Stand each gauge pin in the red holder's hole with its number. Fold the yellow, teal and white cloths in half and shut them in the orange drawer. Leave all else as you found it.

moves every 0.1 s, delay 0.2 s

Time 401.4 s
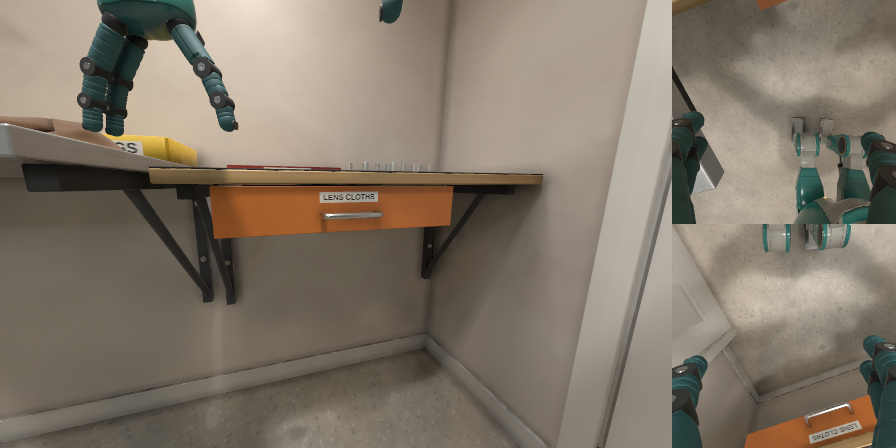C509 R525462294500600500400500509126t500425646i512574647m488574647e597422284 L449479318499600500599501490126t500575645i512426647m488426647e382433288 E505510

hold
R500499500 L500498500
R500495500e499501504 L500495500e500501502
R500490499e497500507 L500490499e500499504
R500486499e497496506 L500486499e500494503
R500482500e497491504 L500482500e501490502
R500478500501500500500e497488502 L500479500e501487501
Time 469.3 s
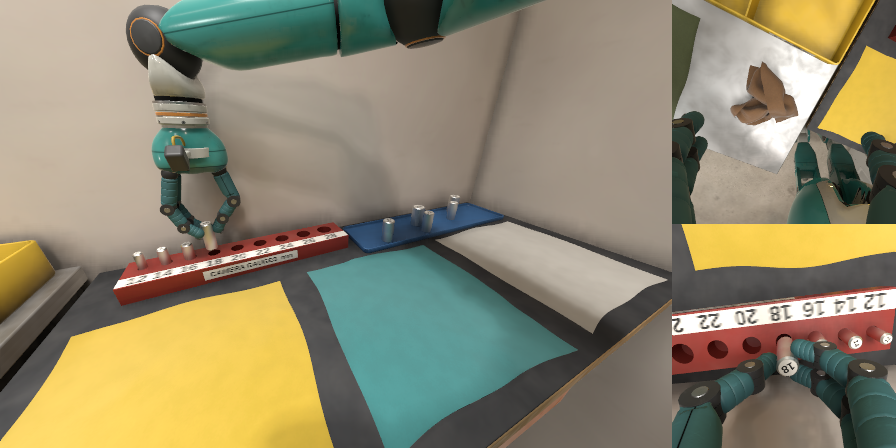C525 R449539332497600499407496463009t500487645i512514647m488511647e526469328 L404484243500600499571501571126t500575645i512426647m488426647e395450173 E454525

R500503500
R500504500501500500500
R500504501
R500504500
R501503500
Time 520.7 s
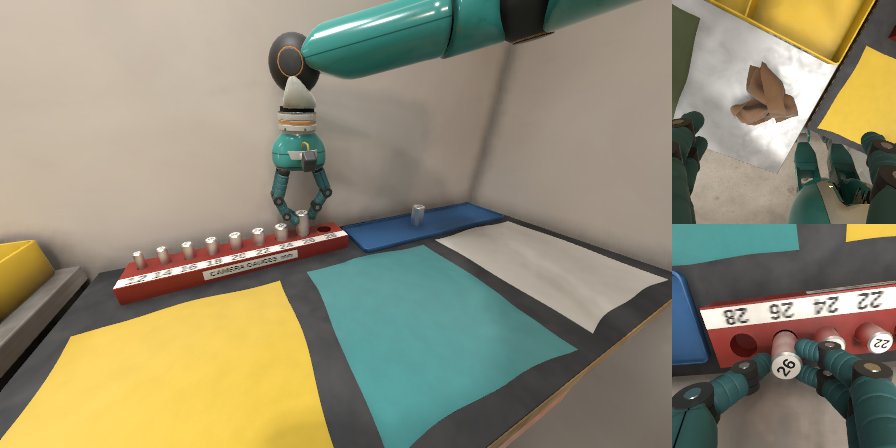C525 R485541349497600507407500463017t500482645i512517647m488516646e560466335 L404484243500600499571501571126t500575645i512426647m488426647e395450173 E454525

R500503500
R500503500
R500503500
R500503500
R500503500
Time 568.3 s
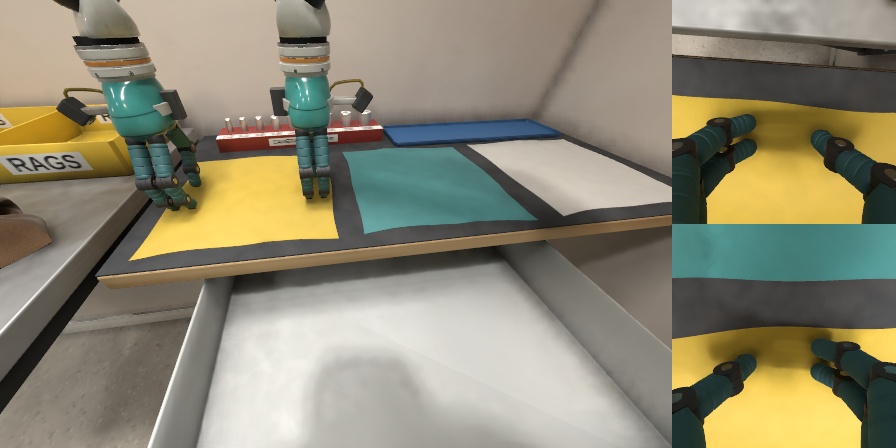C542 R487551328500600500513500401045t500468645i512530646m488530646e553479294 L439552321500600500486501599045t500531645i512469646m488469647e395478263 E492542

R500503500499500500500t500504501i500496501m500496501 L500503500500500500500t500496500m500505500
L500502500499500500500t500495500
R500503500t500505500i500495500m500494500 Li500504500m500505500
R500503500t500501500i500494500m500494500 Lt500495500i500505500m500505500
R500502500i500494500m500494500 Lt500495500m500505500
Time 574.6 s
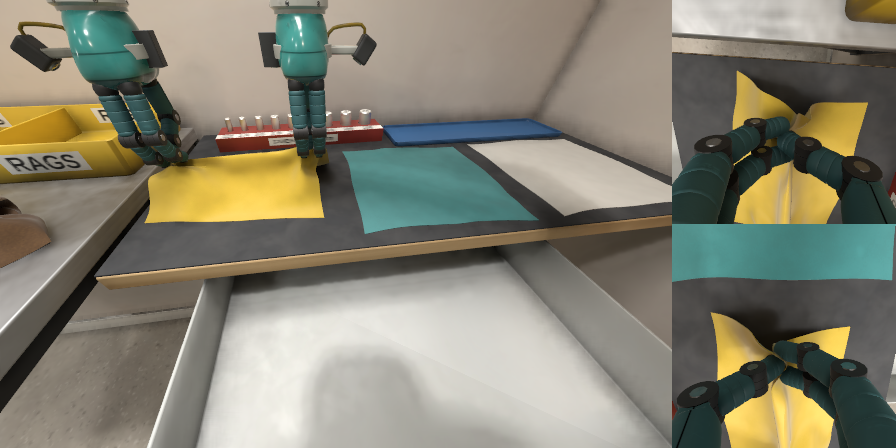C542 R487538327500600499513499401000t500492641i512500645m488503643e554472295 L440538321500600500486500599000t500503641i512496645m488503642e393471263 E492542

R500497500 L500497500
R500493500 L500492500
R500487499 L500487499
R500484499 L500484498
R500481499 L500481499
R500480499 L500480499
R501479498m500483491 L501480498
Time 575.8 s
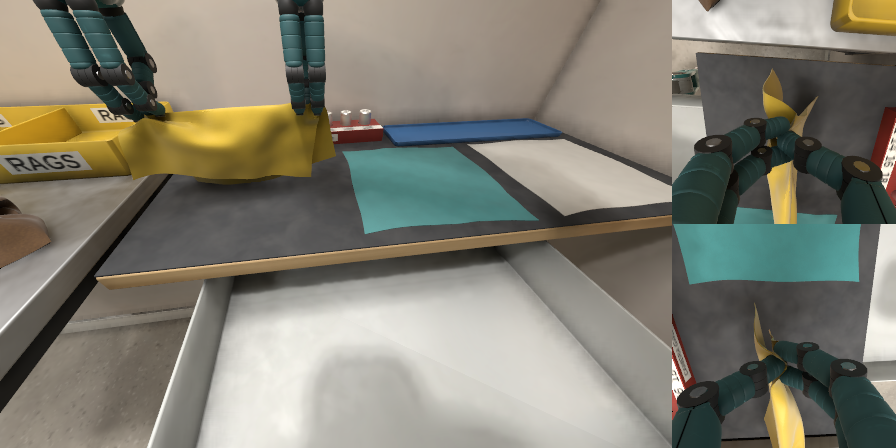C542 R488522325500600500513500401000t500492641i512500645m488503643e556463295 L441522319500600500486500599000t500503641i512496645m488503642e392463262 E492542

R510494483 L511494483
R511497482 L511497482
R511499482t500522487 L511499482
R511500482 L511500482
R511501482 L511501482
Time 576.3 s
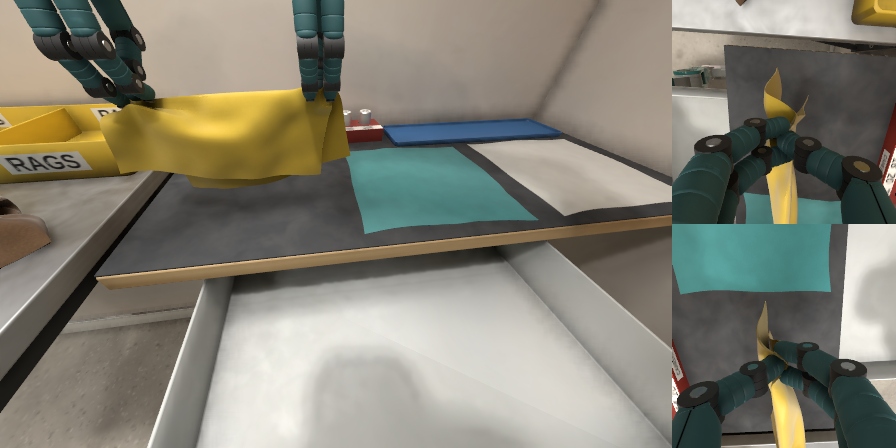C542 R492517317500600500513500401000t500492641i512500645m488503643e564460294 L446517311500600500486500599000t500503640i512496645m488503642e390460261 E492542

R512501482 L511501482
R512501482 L511501481
R511501482e513496497 L511501481
R511500482 L511501482
R511500482 L511500482
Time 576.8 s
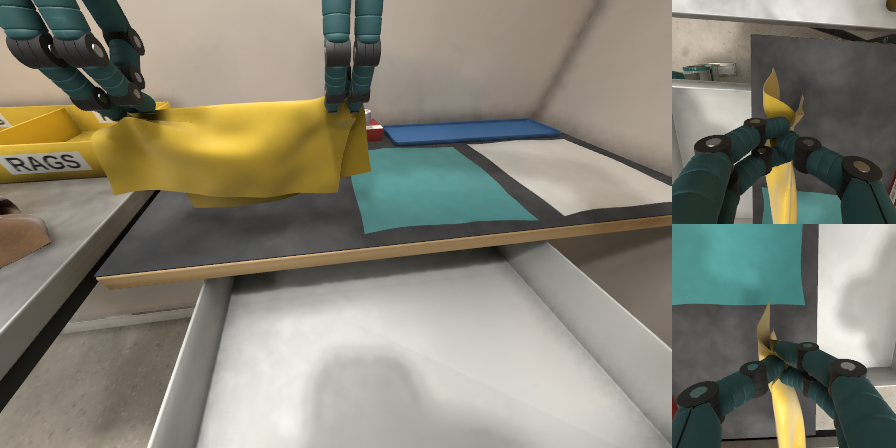C542 R499517307499600500513500401000t500492641i512500645m488503643e573460293 L452517300500600500486500599000t500503640i512496645m488503642e389460260 E492542

R511501481 L512501482
R511500482 L512501482
R511500482 L511500482
R511501482 L511500482
R511501482 L512500482
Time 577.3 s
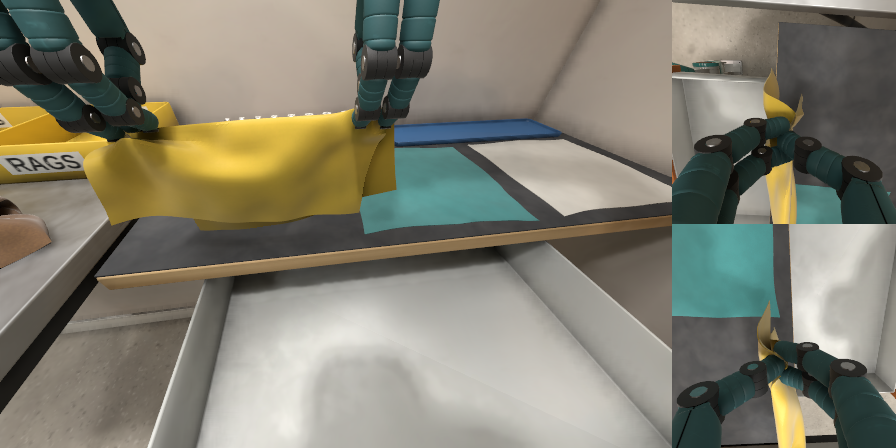C542 R505517297500600500513500401000t500492641i512500645m488503643e580459292 L458517290500600500486500599000t500503640i512496645m488503642e390460260 E492542

R511501482 L511501482
R511501482 L511501482
R511502482 L511502482
R511505482 L511504483
R510508484 L510508484e507500505
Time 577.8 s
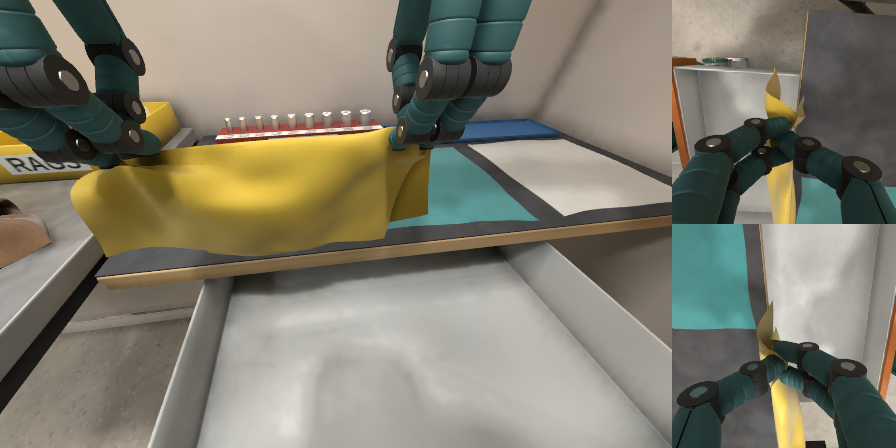C542 R511518287500600500513500401000t500492641i512500645m488503643e586459289 L465518280500600500486500599000t500503640i512497645m488503642e392460262 E492542

R508512487 L508513487
R506516490 L506516490
R504519494 L503519494
R502520498 L501521498
R500518500 L500519500
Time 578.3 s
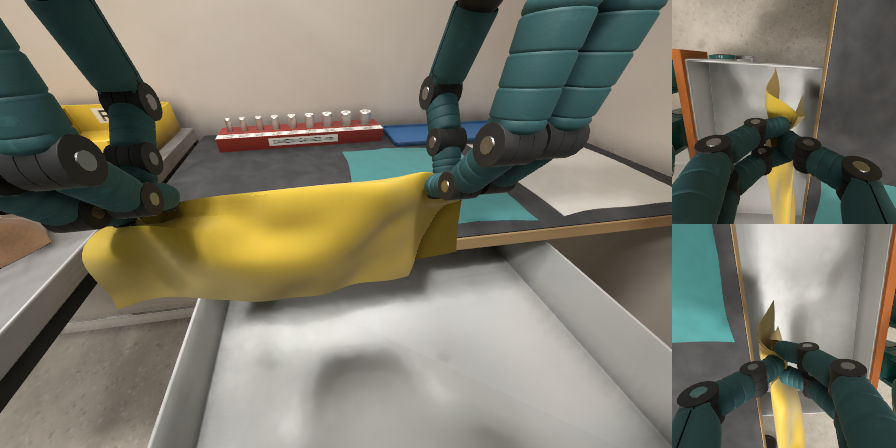C542 R516523278500600499513499401000t500492641i512500645m488503643e591462288 L470523272500600500486500599000t500503640i512497645m488503642e395462264 E492542

R500515500 L500515500
R500511500 L500510500
R500507500 L500506500
L500503500
R500501500501500500500
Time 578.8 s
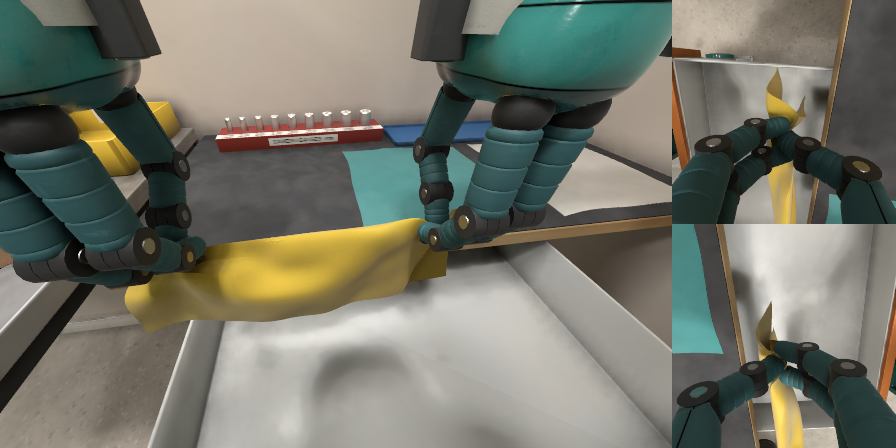C542 R516532278500600499513499401000t500492641i512500645m488503643e591468288 L470532272501600500486500599000t500503640i512497645m488503642e395468264 E492542

R500500500
hold
hold
hold
R501502501 L500502501
R501505501e500499500 L501505501
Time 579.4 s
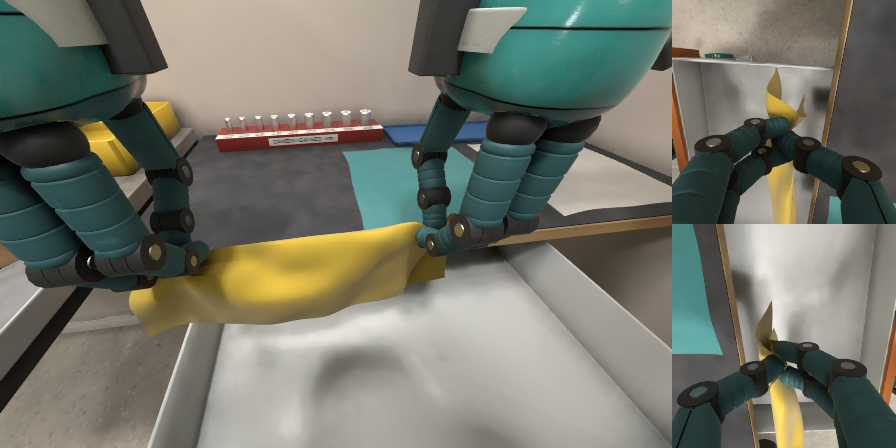C542 R516533278500600500513500401000t500492641i512500645m488503643e591468288 L470533272501600500486500599000t500503640i512497645m488503642e395469264 E492542

R502508501 L502507501
R503509501 L503509501
R504511501 L504511501
R504512502 L504512502
R504512502 L504512502
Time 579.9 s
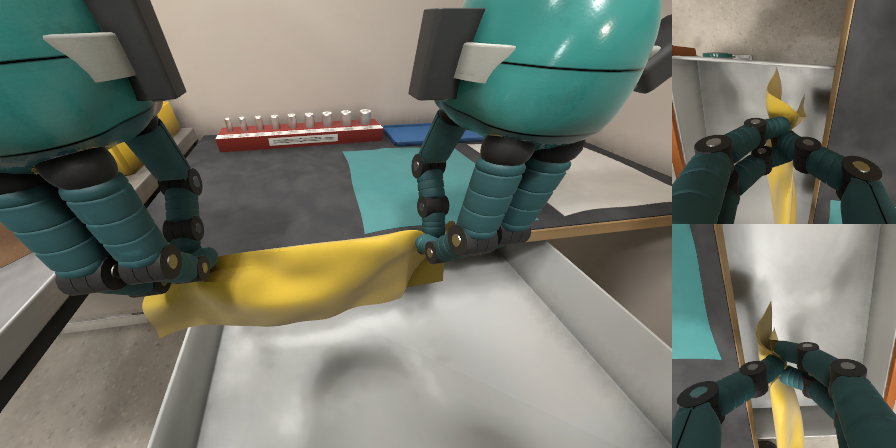C542 R517536278500600500513500401000t500492641i512500645m488503643e592469288 L471536272501600500486500599000t500503640i512497645m488503642e396471265 E492542

R504512502500500499500 L504512502
R504512501 L503512502m500514492
R504512501 L503513502
R504512502 L504513502
R504513502 L504512501i500523487
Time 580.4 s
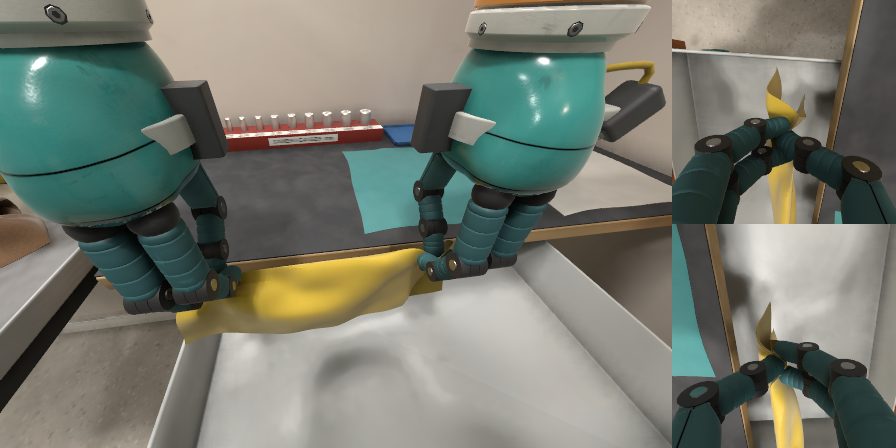C542 R519542279501600500513500401000t500492641i512500645m488503643e593473287 L473542273501600500486500599000t500503640i512497645m488503642e399475266 E492542

R504513502 L504512501500500500500
R504512501 L504513501
R504512500 L503513500m500514491
R504513499 L503512499t500479486
R503512497 L503512498
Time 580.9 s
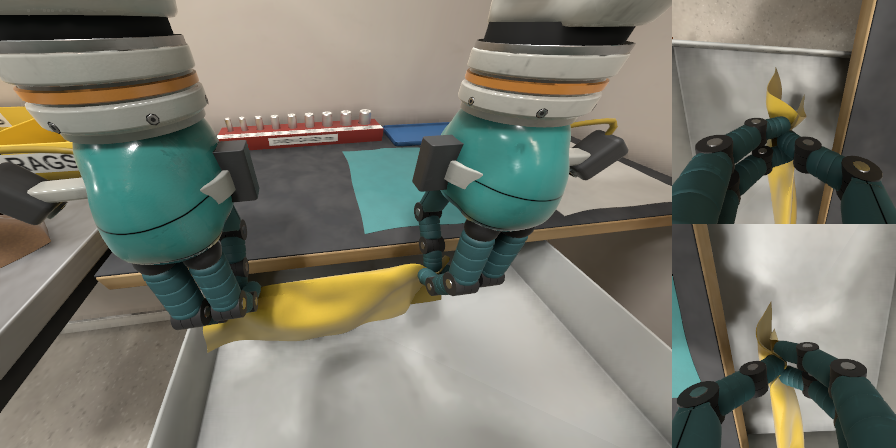C542 R521549280500600500513500401000t500492641i512500645m488503643e595476286 L475549274501600500486500599000t500503641i512497645m488503642e401480267 E492542

R503512495 L503512496
R502511494 L502511494
R502510492 L502510492
R502509491 L502509491
R501509490 L501509490
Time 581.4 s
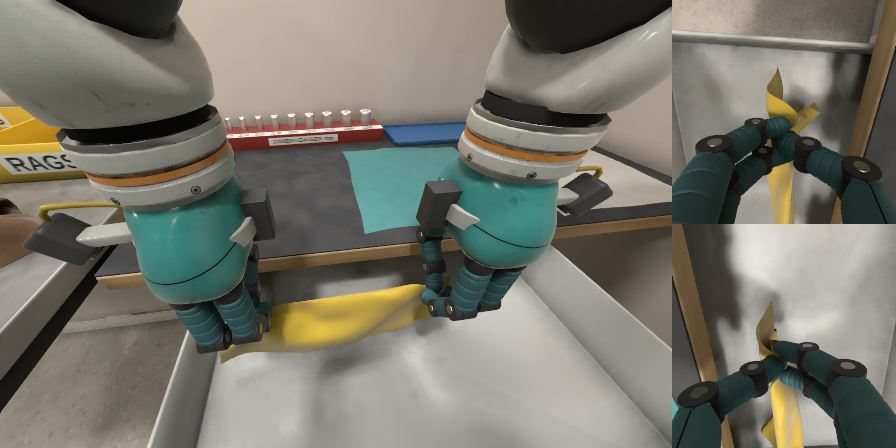C542 R523555279500600500513500401000t500492641i512500645m488503643e596480284 L477555272500600500486500599000t500503641i512497645m488503642e403485267 E492542

R501508490 L501509490
R501508490 L501509490
R502509490 L501508491e503504500
R502509491 L501508491
R501509491 L502509490
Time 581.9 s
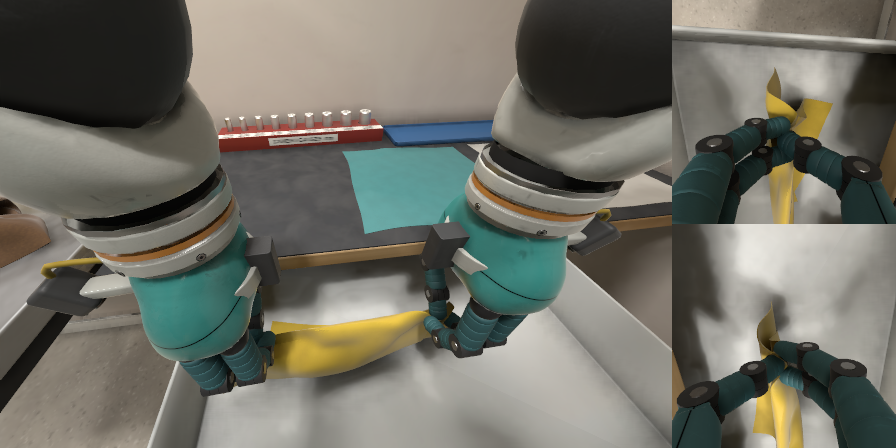C542 R524561273500600500513500401000t500492641i512500645m488503643e596485284 L478561267501600500487500599000t500503641i512497645m488503642e404489266 E492542

R501509490 L501509490
R502508490 L501509490
R502508490 L501508490
R501508490 L501508490
R501508490 L501508490
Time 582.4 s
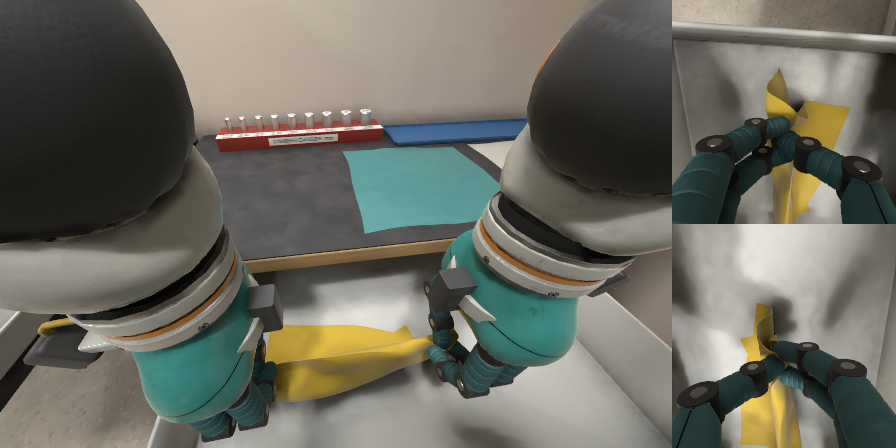C542 R525566268500600500513500401000t500492641i512500645m488503643e596489282 L478566261501600500487500599000t500503641i512497645m488503642e405492265 E492542

R502508490 L501508490
R502508489 L502508490
R501508490 L502508489
R501508489 L501508489
R502508489 L501508490500500501500
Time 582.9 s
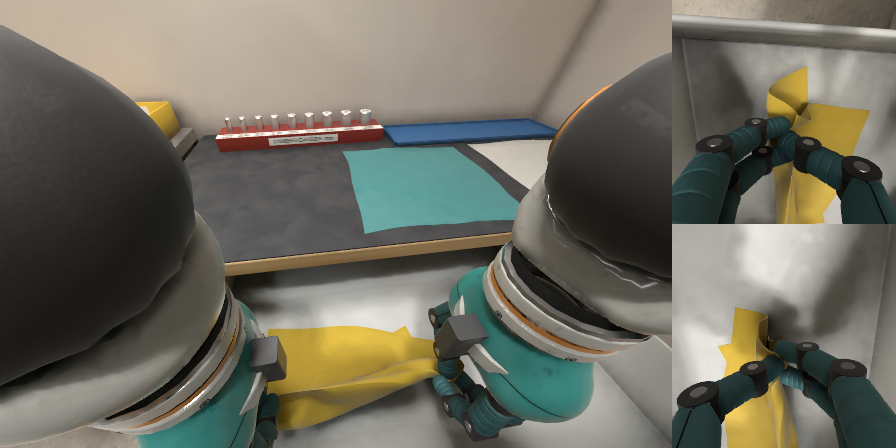C542 R525570262500600500513500401000t500492641i512500645m488503643e596493281 L479570256501600500487500599000t500503641i512497645m488503642e406497264 E492542

R502508490 L502508490
R502508490 L502508490
R502507489 L501508489
R501507489 L501508489
R501508490 L501508490e503505498
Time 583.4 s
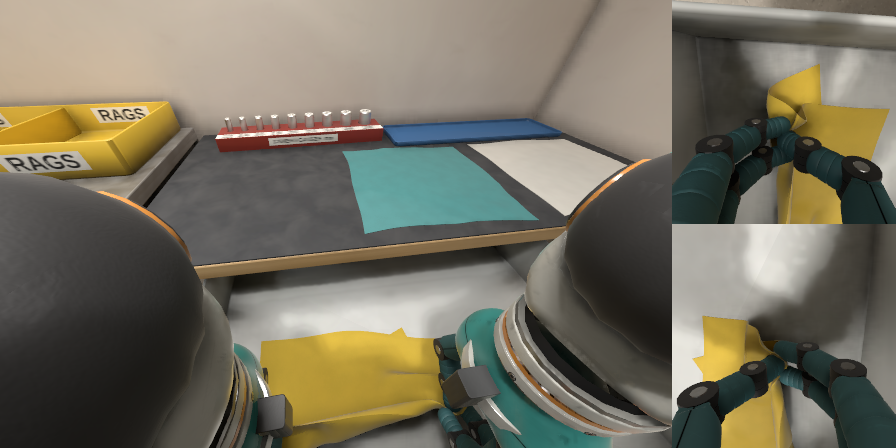C542 R526575256500600500513500401000t500492641i512500645m488503643e595498279 L480575250500600500487500599000t500503641i512497645m488503642e408502263 E492542

R501507492 L501506492
R502505493 L501505493
R501504495 L501504494
R500502497 L500502497
R500501499 L500501499
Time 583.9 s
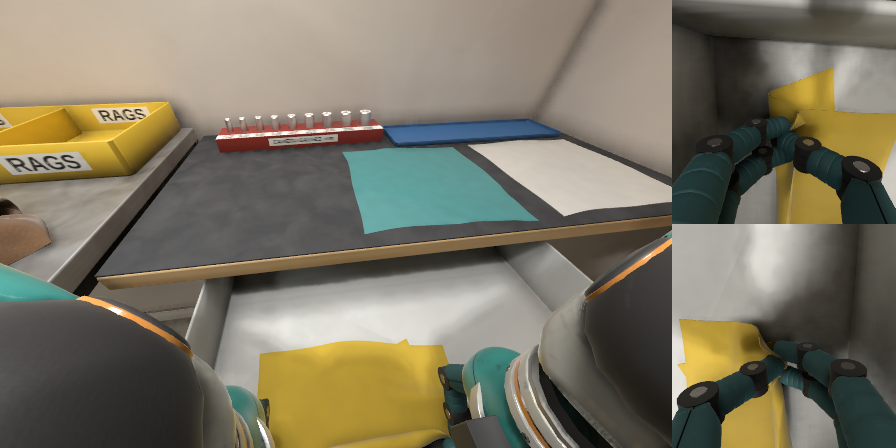C542 R527578251500600500513500401000t500492641i512500645m488503643e595502277 L481579245500600500487500599000t500503641i512497645m488503642e409505261 E492542

hold
hold
hold
E501501
E501515
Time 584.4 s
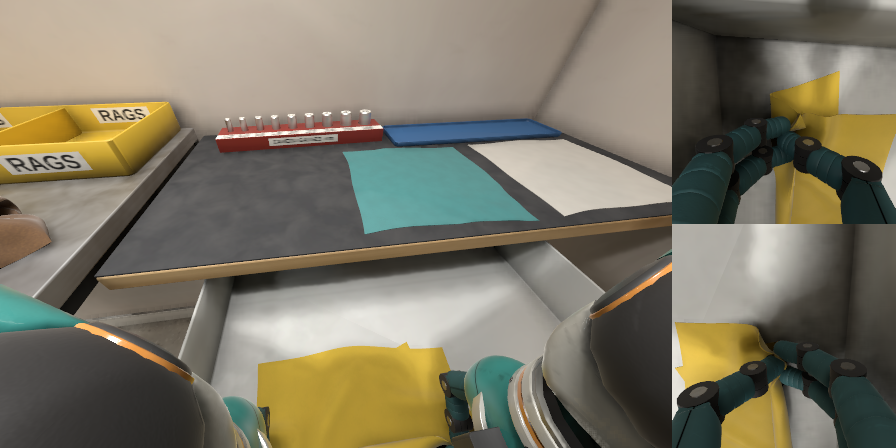C542 R527579250500600500513500401000t500492641i512500645m488503643e595503277 L481579244500600500487500599000t500503641i512497645m488503642e409506261 E492542

E500538
E500557
E500558
E500540
hold
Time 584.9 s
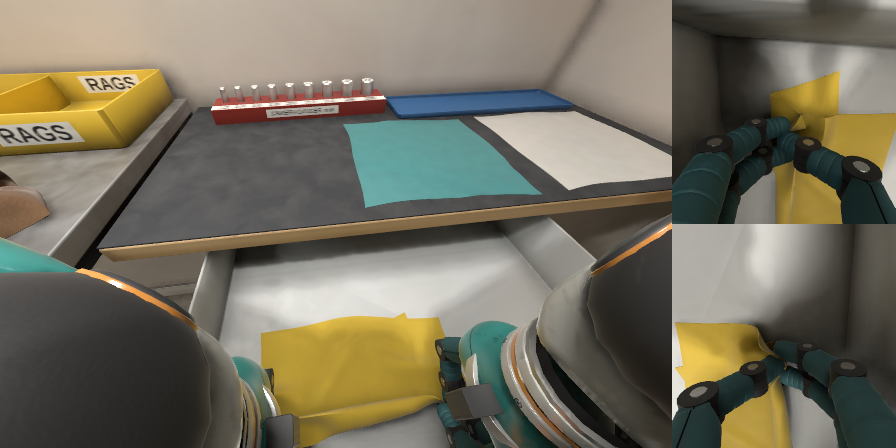C547 R530576252500600500513500401000t500492641i512500645m488503643e598500279 L484576246500600500486500599000t500503641i512497645m488503642e413503263 E492549

hold
hold
hold
hold
hold
Rt500521488i500477487m500484491 Lt500480487i500522487m500514492
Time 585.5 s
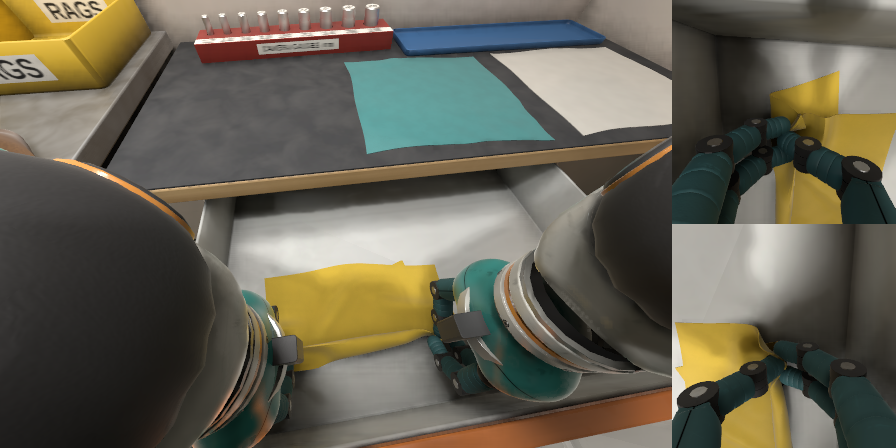C558 R529572257500600500513500401000t500492641i512500645m488503643e597496284 L483572250500600500486500599000t500503641i512497645m488503642e411499267 E492557

Rt500513494i500488493m500493496 Lt500489494i500512493m500504497
Rt500498501i500508499m500508501 Lt500506502i500494500m500487503
Rt500487504i500520501m500517503 Lt500518504i500483501m500478504
Rt500485504i500522501m500518503 Lt500521505i500481501m500478504
Rt500486504i500518502 Lm500484503
Rt500494502i500508501m500506501 Lt500507502i500493501
Rt500499500i500501500 Lt500501501i500499501
Rt500501500i500499500 Lt500499500
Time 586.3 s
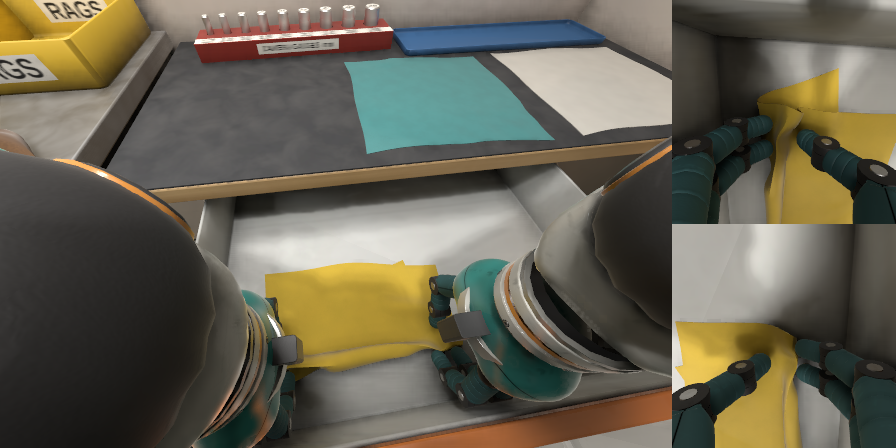C558 R529572257500600500513500401024t500479645i512520646m488520646e597496284 L483572250500600500486500599023t500521645i512480646m488482646e411499267 E492557

Li500501500
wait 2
R500498500t500496500i500504500m500504500 L500498500t500504500i500496500m500496500
R500495500 L500495500
R500492500 L500492500
R500490500 L499490500m500498500
R501489501 L499488502
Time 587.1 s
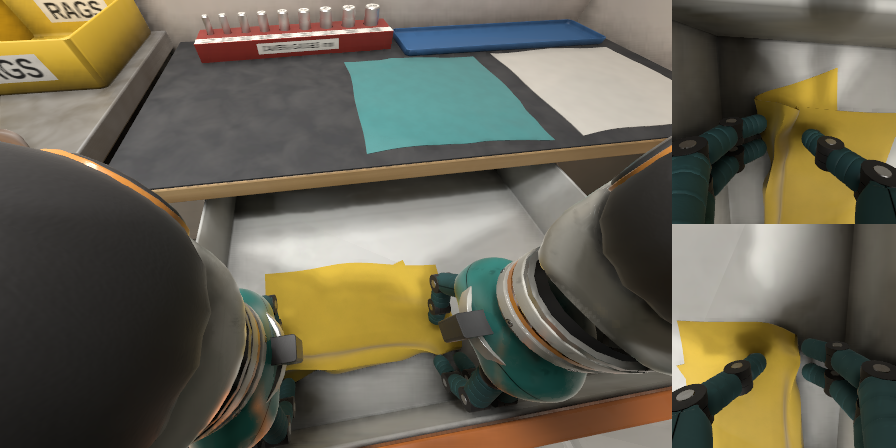C558 R529571257500600500513500401031t500475646i512523646m488524646e597496284 L483571251500600500486500599031t500525646i512477647m488477646e411499267 E492557

R501488502 L500487504
R501489506 L500489507
R500491509 L499492510
R501494511 L499494513
R501496513 L499496514
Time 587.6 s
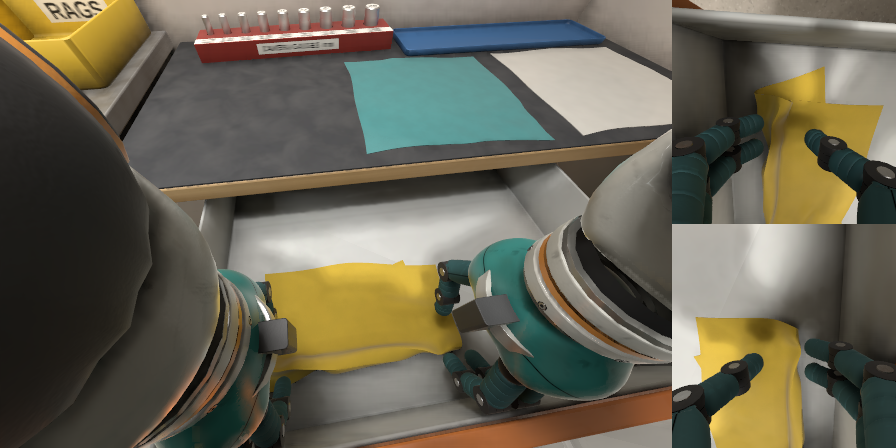C558 R529565258500600500513500401034t500474646i512525646m488525646e597492286 L482565252500600500486500599034t500526646i512475647m488475646e410495269 E492557

R502496513 L499497513
R502497513 L499497514e498491504
R501497513 L499496514
R501497513 L498496513
R501496513 L498497513
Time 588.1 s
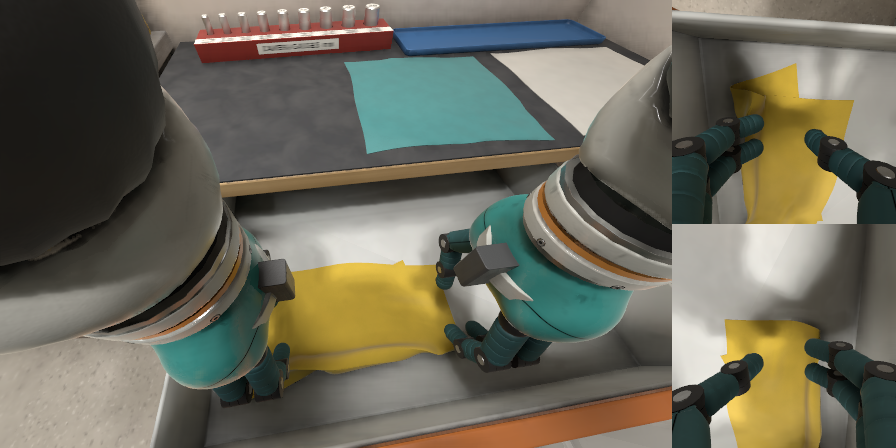C558 R530563264500600500513500401034t500474646i512525646m488525646e599487287 L482563259500600500486500599034t500526646i512475647m488475646e409491271 E492557

R502497512 L499497513
R502497510 L499497512
R501498509 L499498510
R500499506 L499499506
R500499504 L500499504
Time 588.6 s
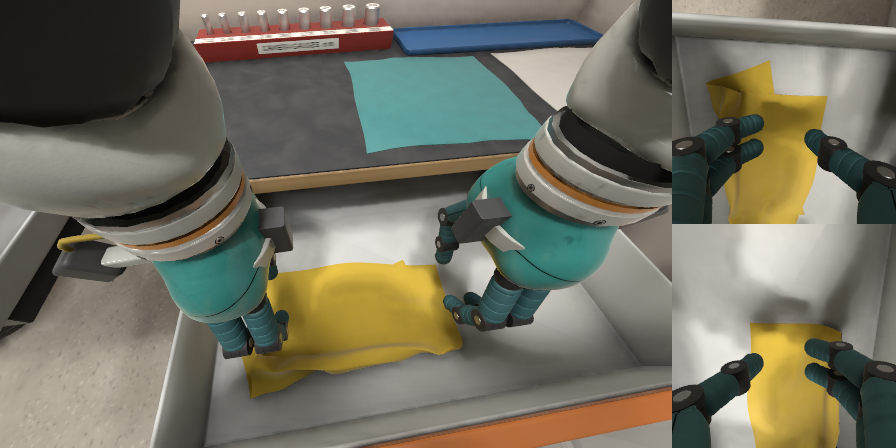C558 R531561272500600500513500401034t500474646i512525646m488525646e601482287 L481561267500600500486500599034t500526646i512475647m488475646e408487271 E492557

hold
hold
hold
R501503500t500502500i500499500m500499500 L499503500t500497499i500502499m500501499
R501506500499500500500t500508498i500495499m500495499 L499506501t500493498i500505499m500504499
R501508500t500503499i500498499m500498499 L499508503499500500500t500497500i500502500m500501500
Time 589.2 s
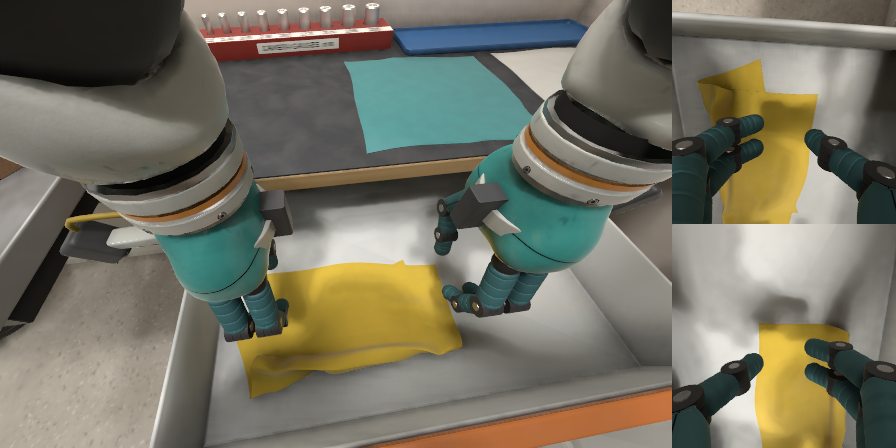C558 R531560274500600500514500401034t500474646i512525646m488525646e601481287 L481560269500600500486500599034t500526646i512475647m488475646e408487272 E492557

R501510500t500499500i500499500m500499500 L500510504t500495499i500505499m500504500
R501513501499500500500 L499512504499500499500t500503501i500498501m500499501
R501514501 L499514504499500499500
R501514500499500500500 L499515504
R501514500 L500514502
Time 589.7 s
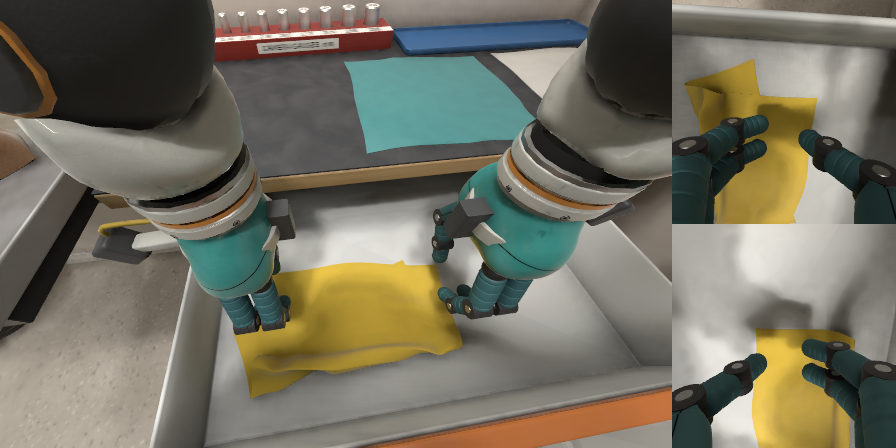C558 R531565274500600499514499401029t500477645i512523646m488523646e602484286 L480564270500600499486501599025t500521645i512479646m488478646e407489271 E492557

R500512500 L500512501500500500500
R500509500 L500510500e503502500
R500507500 L500507500
R500504500 L500504500
R500502500
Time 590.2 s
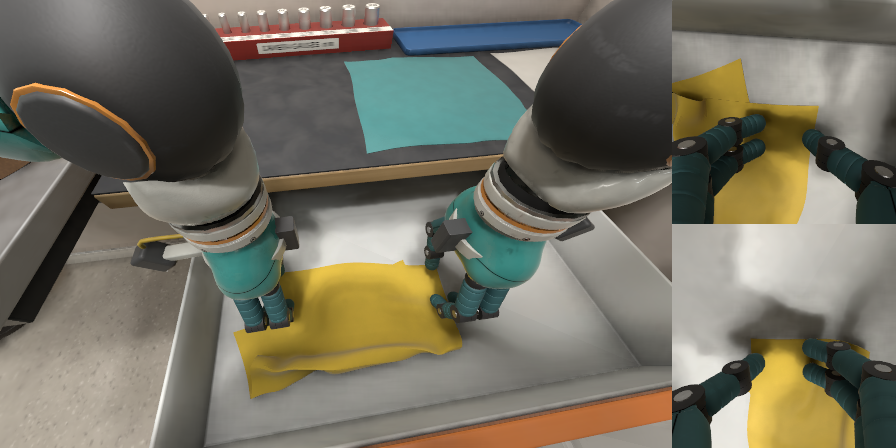C558 R531572274500600497513497401031t500475645i512523646m488523646e601488285 L480572271501600498486502599030t500524645i512477647m488477647e408492270 E492557

L500501500
hold
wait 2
R500501500 L500501500
R500502500 L500502500
R500502500 L500502500
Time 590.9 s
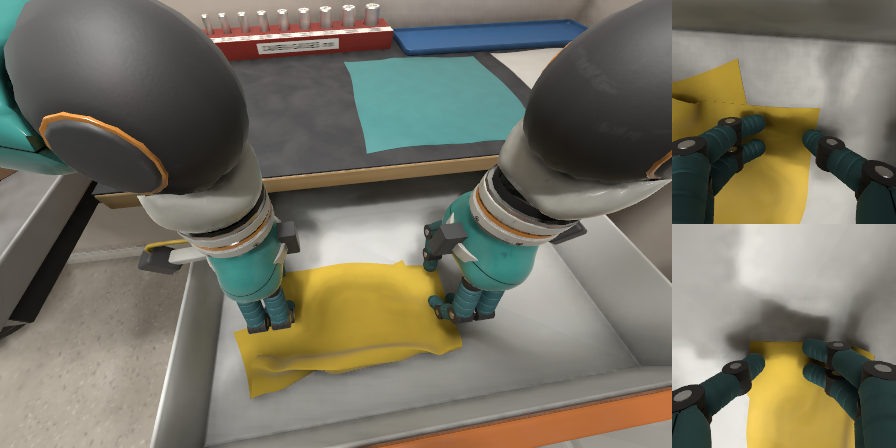C558 R531573274500600498513497401031t500475645i512523646m488523646e601488285 L480574271501600498486502599030t500524645i512477647m488477647e408493269 E492557

R500502500 L500502500
R500503499 L500502500
L500503500
R501503499 L500503500
L500503500
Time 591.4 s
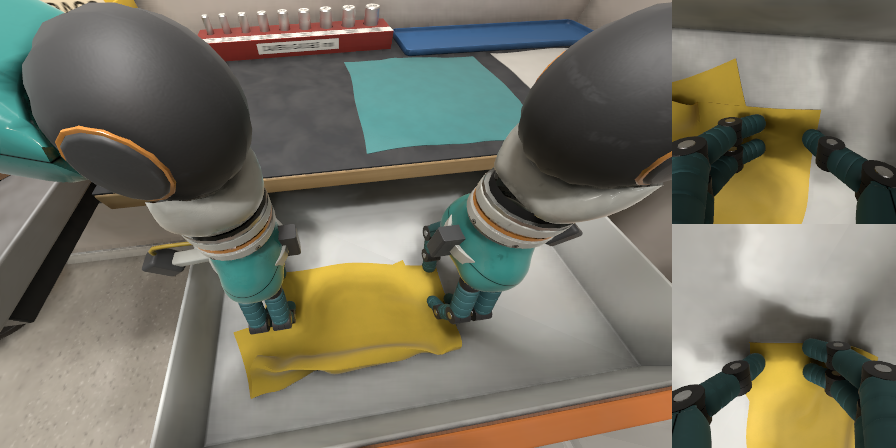C558 R531574274500600498513498401031t500475645i512523646m488523646e601489285 L480575271501600498486502599030t500524645i512477647m488477647e409493269 E492557

Rt500500501
R500502500
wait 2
Lt500501501i500500499
R501502499t500499501
Rt500504500i500496500m500497500 Lt500497501i500505500m500504500
Rt500505500m500496500 L500502500t500496500i500504500m500505500
R501502499500500500500t500505500i500496500 Lt500495500m500505500
Rt500505500i500496500m500496500 L500502499t500494500i500505500m500505500
Rt500504500i500496500m500496500 Lm500505500
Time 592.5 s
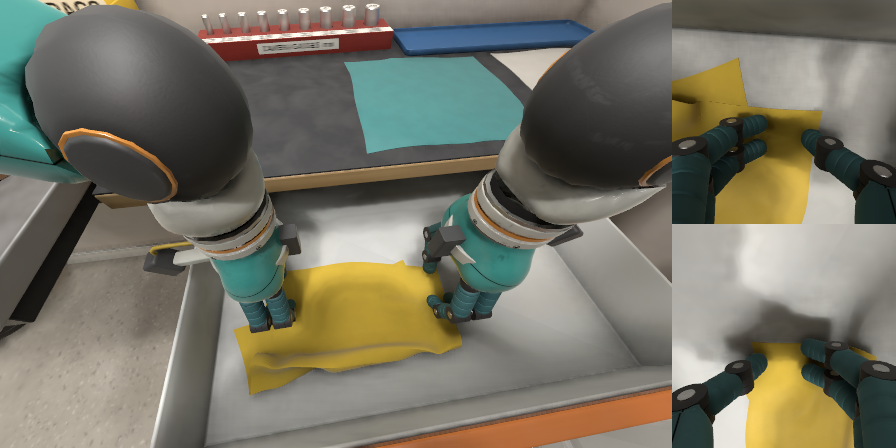C558 R531574274500600498513498401026t500478645i512521646m488521646e601489285 L480575272501600498486502599027t500523646i512479646m488479647e409494269 E492557

R500502500t500504500i500496500m500496500 Lt500495500i500504500m500505500
Rt500504500i500496500m500496500 Lt500495500i500505500m500505500
Rt500504500i500496500m500496500 Lt500495500m500505500
Ri500496501m500496501 Lt500495500i500504500m500505500
Rt500503501i500496501m500496501 Lt500495500i500505500m500505500
